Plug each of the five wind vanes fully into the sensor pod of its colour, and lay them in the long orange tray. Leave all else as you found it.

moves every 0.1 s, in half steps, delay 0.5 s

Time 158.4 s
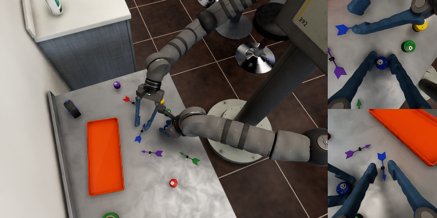C564 R482709328475569432406500534026e551672437 L507713329469591529567500574028e605634287

L500512500
hold
hold
hold
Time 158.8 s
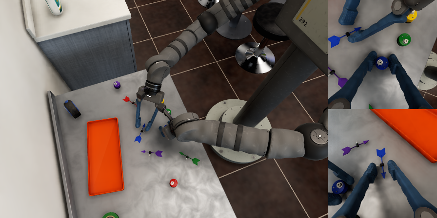C564 R482714329476570432406500534026e552673437 L507714330477591536584500554028e601635291

R502506501501500498497
R502502501 L500494500
R502488501 L501472498
R503474499499496502500 L502448497501498498500
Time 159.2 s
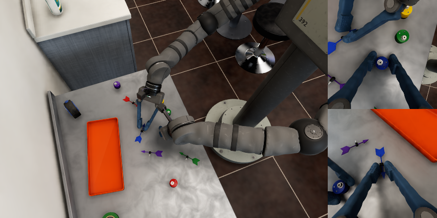C564 R482715329475569432406500535011e552674437 L507715330481591538589500546029e600636294

R505458499492486507500 L503434495507488492500
R510450499482474511500 L503432495513478485478
R516450500477468512500 L506436494520470477500
R522450498474464513500 L508438493523466476500
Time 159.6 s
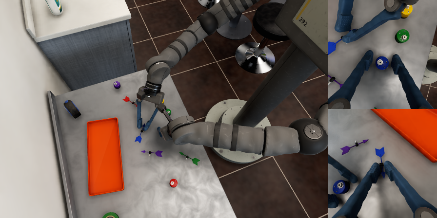C564 R482715329475569432406500534010e552674437 L507715330481591538589500546044e600636294

R523452499473464515500 L510440490524466474500
R527454501473462515500 L511440488524466474500
R529454502473462515500 L512440486524466474500
R530454503475462516500 L513442485524464474500
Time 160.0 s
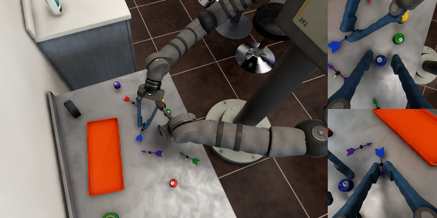C564 R483710329478566429404499529010e551673439 L508706329482590539586495551044e600631291

R533456503475462516500 L514442483524464474500
R534456501473462515500 L513442485524464474500
R533456503473462515500 L514442483524466474500
R533456503473462515500 L516442484524466474500
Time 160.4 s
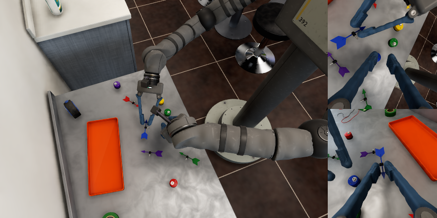C564 R487702329489554417401494509010e551674444 L509696328486587548573477564022e601627290

R533454503473462515500 L514442483524466474500
R535456504473462515500 L514442483524464474500
R535456504473462515500 L514442483524464474500
R535458504475462516500 L514442483524466474500
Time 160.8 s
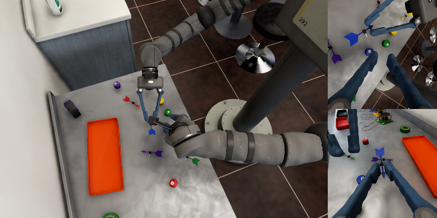C564 R492695329503541409402485489010e550673446 L511686325487582556554458573022e603624286

R535456504475462516500 L514442483523466476500
R534456505475462516500 L512450484522470478500
R534458505475462516500 L509464489515478486500
R531462506476464514500 L506482494
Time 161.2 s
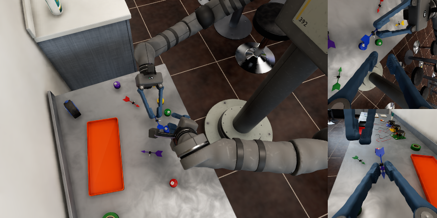C564 R498687330520528406408474472010e549671444 L514677322486575564532442575022e606622282

R522472506483474509500
hold
hold
hold
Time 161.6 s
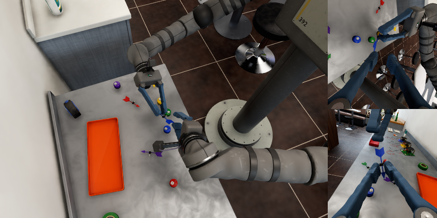C564 R503680330538518409418461458010e545666439 L516667320483569571508430571022e611621277

hold
L499502502
L500512512500498500500
L500522521502494501500
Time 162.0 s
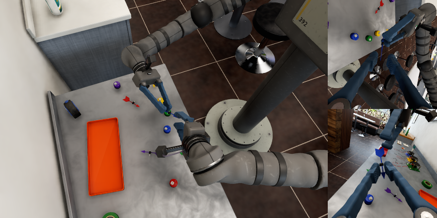C564 R507675331551511415428452450010e542660434 L517665319481567572502427568022e612621275

L500530528503492499500
L497530530503492499500
L494526527
L493520521
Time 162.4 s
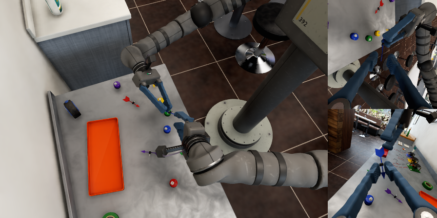C564 R508675331552511415428451450010e542659433 L517665319481567572503427568022e612621275

L497514514
hold
hold
L500500500500500500478
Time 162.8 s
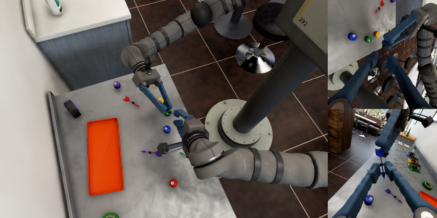C564 R508675331552511415428451450010e542659433 L516670323479566572500426568022e614624275

hold
hold
hold
hold
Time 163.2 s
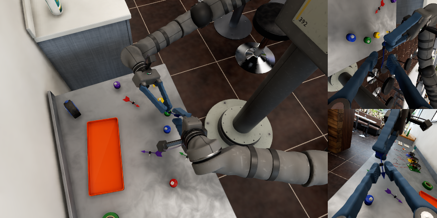C564 R508675331552511415428451450010e542659433 L516672326478566572499426567022e613626275

hold
R500500500500500500520
hold
hold
hold
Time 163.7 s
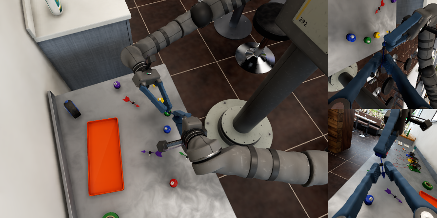C564 R508675331552511415428451450010e542659433 L516672325478566572499426567000e613626275

hold
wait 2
R498496508
R495490518 L500502500497498501500
R488482533 L498512503488490505500
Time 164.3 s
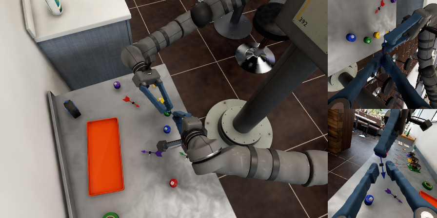C564 R508675331552511415428451450028e542659433 L516672325478566572499426567000e613626275

R487476543500502500500 L498524508479482509500
R484478548506506494500 L497532510472474512500
R485486547511510488500e507520552 L498534512470472513500
R489504535518516480500 L498534512470470513500
R493522521524520474470 L498534512469470514500
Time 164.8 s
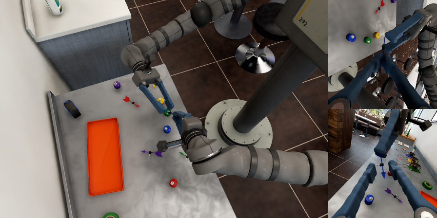C564 R507675332552511415428451450030e542659434 L516672325478566572499426568000e613626275

R497532510526524471500 L499534511469470514500
R498536503527526469500 L499534511469470514500
R499538502529526468500 L499532511470470513500
R500538500529526468500 L498534512470470513500
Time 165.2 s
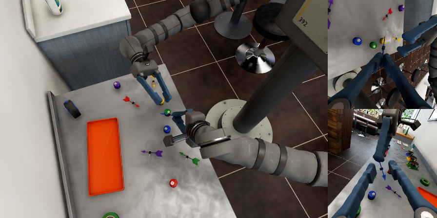C564 R505671340550512414426454451030e542660442 L515677327467574559494436577000e618626271

R501540498529526468500 L498532512467470513500
R501540498528526470500 L499534511467470513500
R501540498528526470500 L498532512467470513500
R501540498528524470500 L497530510467468513500
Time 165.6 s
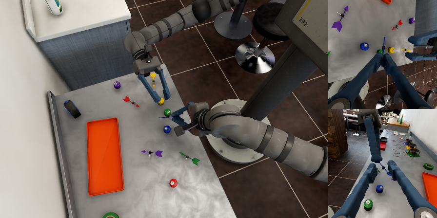C564 R504675342541518411415473455017e545666449 L515683328453580538484450585000e621623268

R501540498529524468500 L497530510467468513500
R501540498529526468500 L497532510467468513500e435486566
R501540498529526468500 L499532513467470513500e419444590
R501540498529526468500e508508502 L500532512467470513500e407410619
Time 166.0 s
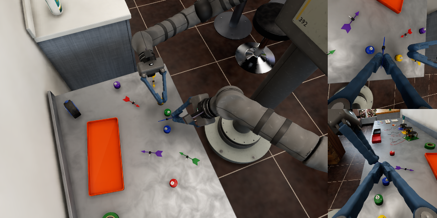C564 R504682342532526409406496466000e548670454 L515689330443581514473465590000e617621271

R501540498528526470500 L499530506466470515500e405408642
R501538498528526470500 L500530500467468513500e417436650
R501538498528526470500 L498530499467468513500e429474648
R501536498528524470500 L500530500468470512500e443504636
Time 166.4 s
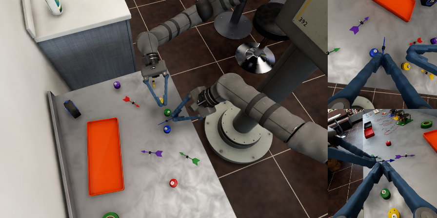C564 R504688342525537410404518481000e550672456 L514694332437577489459479589000e609620279

R501526498521518480500 L501530503474476508500e460522606
L502530504483484506500e476528571
L502522501e487520539
hold
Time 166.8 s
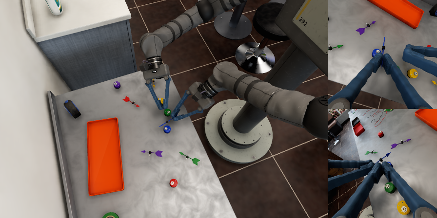C564 R504695341519547414407536499000e550673456 L514700334434567465446491584000e594608299

hold
hold
hold
L495502497
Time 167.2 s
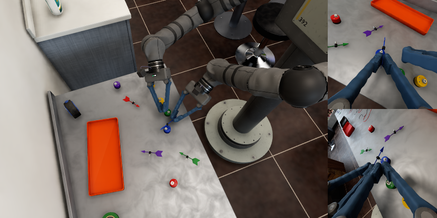C564 R505700341517555418413547514000e550672455 L514705334437557447435500576000e586609317

L491502492500498500500
L490506490
L492508493
hold
hold
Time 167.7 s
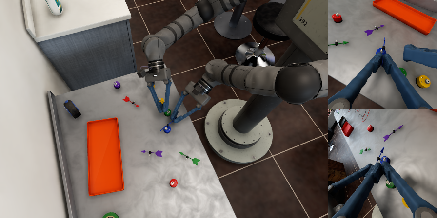C564 R505700341516556419413547515000e550672455 L514706334438555445434500575000e586611320

hold
hold
L500504500
L500506500
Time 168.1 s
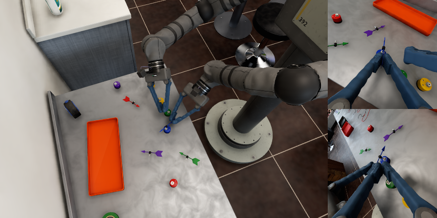C564 R505700341516556419413547515000e550672455 L513707333438556444433500574000e586612319

L500508500
L500508500
L502508501501500498500
hold
L500506500
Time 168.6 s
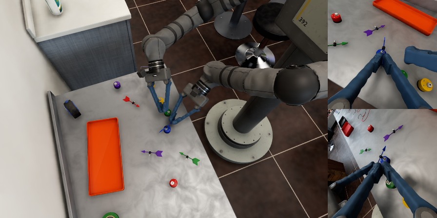C564 R505700341516556419413547515000e550672455 L513708333438555444433500574000e586612319

hold
hold
hold
R505502480
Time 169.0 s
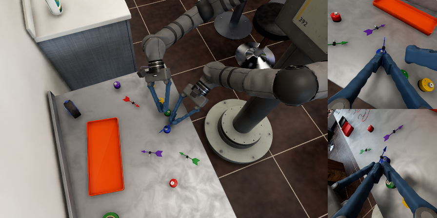C564 R505700341516556419413547515000e550672455 L513708333438555444433500574000e586613320

R509502459
R515502437
R516504427
R515508430500500500500
R512512438
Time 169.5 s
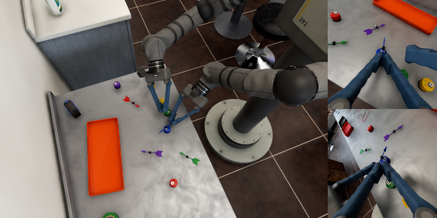C564 R505700341516556419413547515000e550672455 L513709333438555444433500574000e586613320

R509518459
R504522477500500500500
R502522492 L502504501
R500520500 L502506501
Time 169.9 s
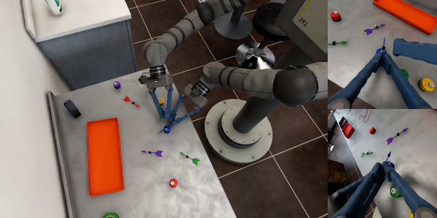C564 R506700333517556419413547515000e550672449 L513709333438555444433500574000e586614320

R499516502 L502508501
R499520502 L502508501
R499522502 L502508501
R498524503 L502508501
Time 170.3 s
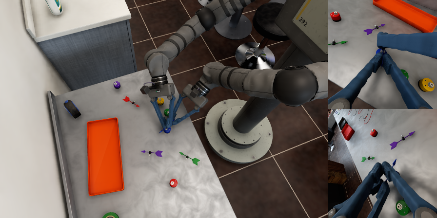C564 R508703325517556419413548515000e550672442 L513709333438555444433500574000e586614320

hold
R498516503
R499502502
R498484503 L502500501
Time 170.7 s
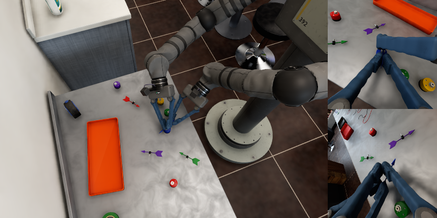C564 R508705325517555419413548514000e551673442 L513709332438555444433500574000e586614320

R497464517 L500490500
R493446533 L500478500
R490440550e487488543 L493466496
R489444556 L487466495
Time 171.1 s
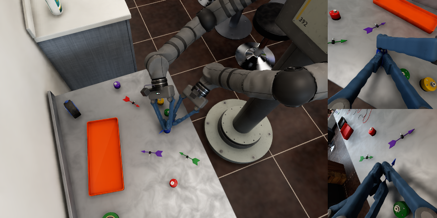C564 R508706325517555418413548514000e551673442 L513710332438556444433500575000e586615320

R492460542 L487476495
R496480523
L497494498
R499498502
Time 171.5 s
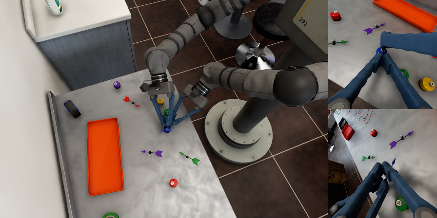C564 R508700328517556419413547515000e550672444 L513708333438556445433500575000e586614319

hold
hold
R489480515500496496522 L486490488499502502500
R479460529498490492500 L472482473499508502500
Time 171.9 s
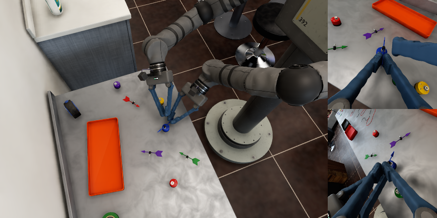C564 R506694334517556419413547515000e548670451 L511705332439556445433500574000e586611318

R463432548496486486500 L450478451499514502500
R456416560496480484500 L432482434498520503500e517494450
R450402568495478481500 L418488421500522504500e517498450
R446398571494476478500 L411492415499524506500e517502454
R450402568493478480500 L408492411500526504500e516508456
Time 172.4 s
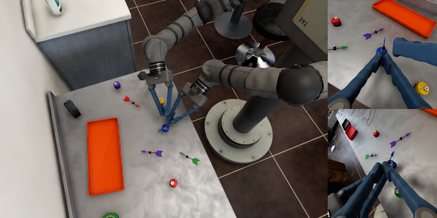C564 R506693335518556419413548514000e548670451 L511704332438556445433500575000e586610318

R455410562495480481500 L407494408497526505500e517516459
R463424553496482486500 L407494408497528505500e516528461
R470440540497486489500 L407498408497528505500e515542465
R482460524 L408500411500528504500e517562466
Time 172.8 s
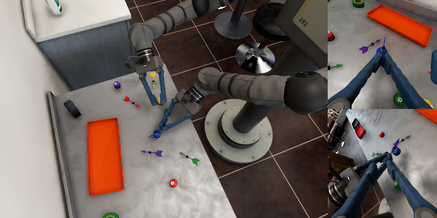C564 R499681344530552420417555505022e541660452 L501701322433554450440500580000e588609311

R490480513500496496500 L410504412500526504500e520586470
L416512418499524506500e516600488
L428522424497522505500e510606515
L449538444497516505500e504602534
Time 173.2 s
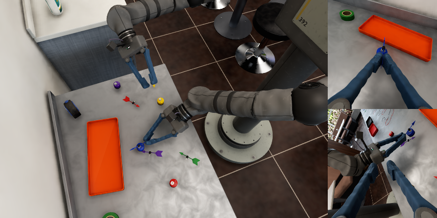C564 R491666354544546423423564494022e534644448 L486700307425552459452500588000e591612305

L470548467498512503500
L487546483
L494538494
L498524499
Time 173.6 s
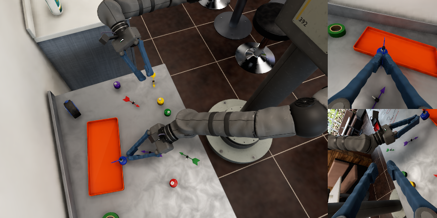C564 R489661357548544424426566491022e532637445 L470700293419551470465500594000e593623301

L499514502499500502513
hold
hold
hold
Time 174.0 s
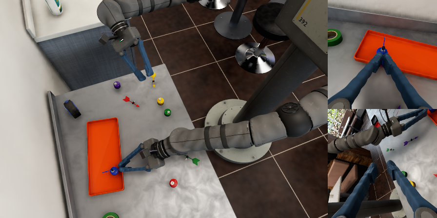C564 R489661357549544424426566491022e532637444 L464707286416549476473500596000e593638307

hold
hold
hold
L503500490
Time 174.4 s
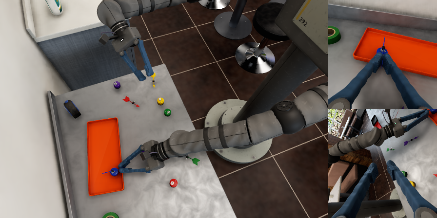C564 R489661357549544424426566491022e532637444 L464709285415548476473500596000e593642310

L505500480
L507500472
L508500470
L508500470
L509498468
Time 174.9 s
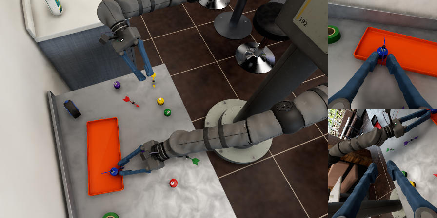C564 R489661357549544424426566491022e532637444 L464710286416548476473500596019e593642311

L509498468
L509498468
L508498470
L508496470
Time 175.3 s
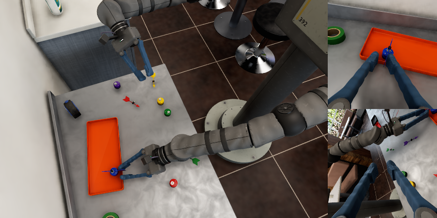C564 R489661357549544424426566491022e532637444 L465710281416548476473500596019e594642309

L509478480e516482456
L510454494500502500500e522460432
L509434528501512498500e530440416
L511430562501522498507e528432422
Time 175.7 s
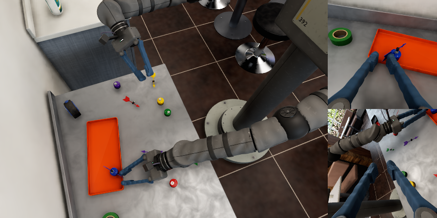C564 R489661357549544424426566491022e532637444 L466710276416548476473500596019e595642306

L512448596499532497500e525448440
L512470620499536497500e517468462
L509490634500540496500e510486483
L506500639502540497500e501496498
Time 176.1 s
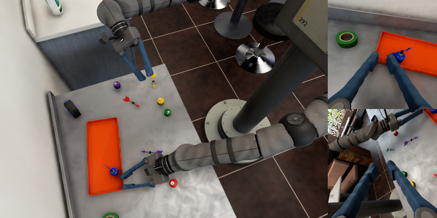C564 R489661357549544424426566491022e532637444 L468706273416548476473500596019e597640301

L507506637500540496500
L508510640500540496500
L506512639499540497500
L507516637499540497500
